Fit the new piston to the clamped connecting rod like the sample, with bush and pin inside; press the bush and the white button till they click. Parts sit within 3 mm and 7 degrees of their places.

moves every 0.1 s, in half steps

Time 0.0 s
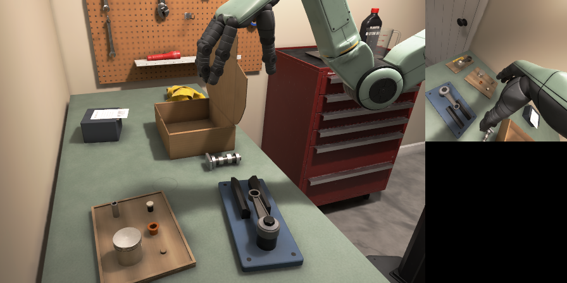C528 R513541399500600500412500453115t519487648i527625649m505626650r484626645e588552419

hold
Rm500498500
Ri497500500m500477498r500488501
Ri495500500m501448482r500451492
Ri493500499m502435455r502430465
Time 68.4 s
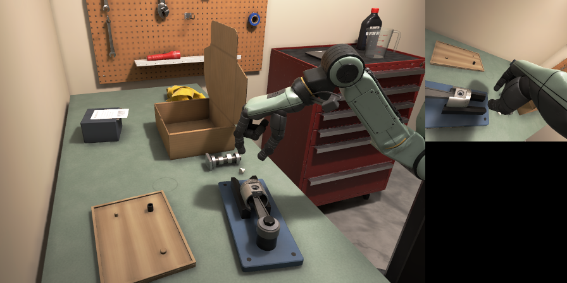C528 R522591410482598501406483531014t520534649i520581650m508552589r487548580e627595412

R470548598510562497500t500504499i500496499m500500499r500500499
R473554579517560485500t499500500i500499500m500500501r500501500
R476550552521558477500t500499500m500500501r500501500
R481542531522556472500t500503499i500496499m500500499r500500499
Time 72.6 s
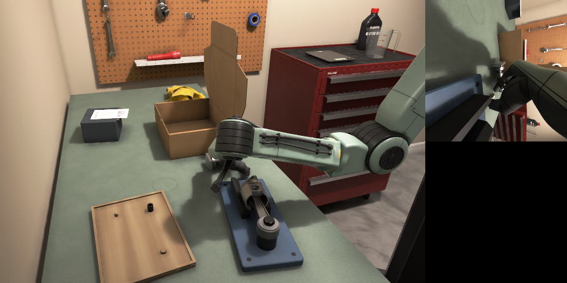C528 R518617431553574540440500580012t519534649i521578650m508552590r487548580e592585403

R500504500
R500504500
R500504500
hold
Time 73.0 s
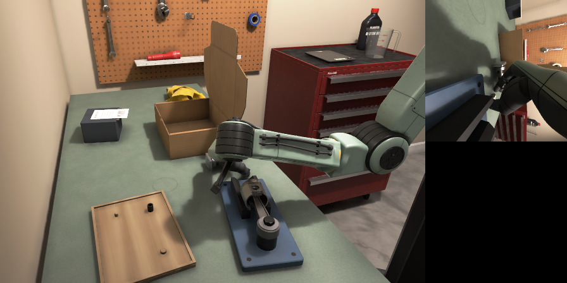C528 R518618431553574540440500580012t519534649i521578650m508552590r487548580e592585403

R500500500
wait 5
Rt500503500i500498500
Rt500506500i500496500
Ri500495500
Rt500505500i500495500
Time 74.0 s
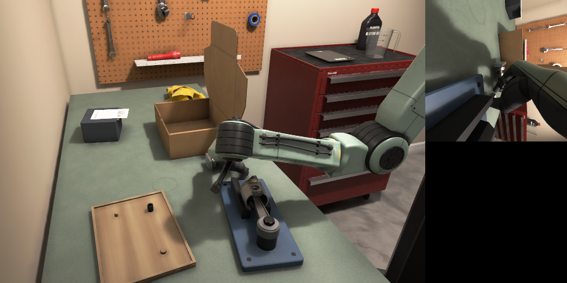C528 R518618431553575540440500580006t519539649i521576650m508552590r487548580e592585403

Rt500504500i501494500
Rt500504500i501494500
Rt500504500i501493500
Rt501502499i501495498
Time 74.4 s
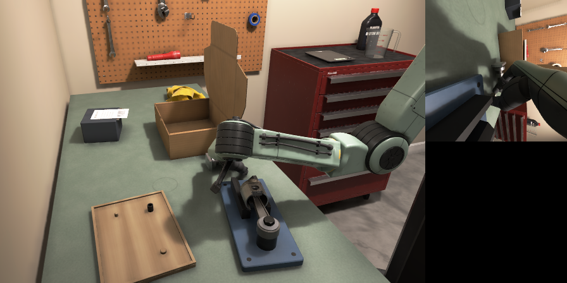C528 R518617431553575541440500580002t519542649i521573652m508552590r487548580e592585403

Rt501506498i501492497m500500497r500500497
Rt501507497i501491496m500499496r500500496
Rt501509498i501492498
Rm500500496r500500497
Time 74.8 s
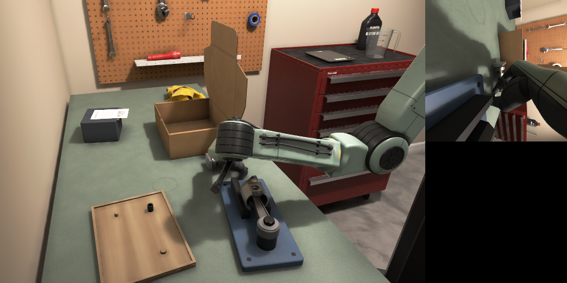C528 R518618431553575540440500580001t519542649i521571650m508551586r487548576e592585403

Rm500500496r500500497
Rm500500496r500500497
Rm500500496r500500497
Rm500500496r500501497
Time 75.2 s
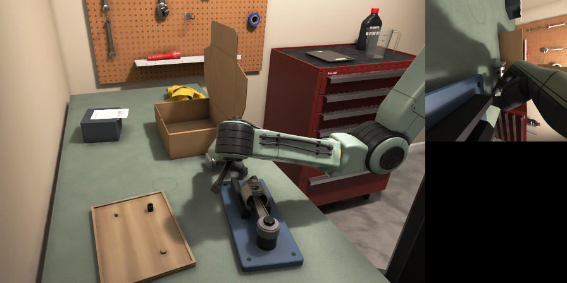C528 R518618431553575540440500580000t519542649i521572650m508552582r487548573e592585403

hold
Rm500500497r500501497
hold
Rm500501498r500501498
hold
Rm500502498r500502499
hold
R500500500
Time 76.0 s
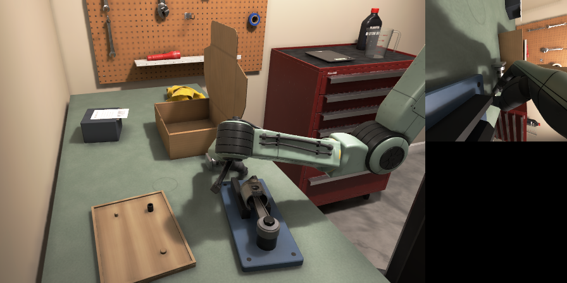C528 R518618431553575540440500580001t519542649i521572651m508554576r487552568e592585403

R500492500
R500482500t501507498
R500470500498500501500t501505498i501495498m500500501r500500501
R501468502495498504500t501504499i501496499m500499503r500499502
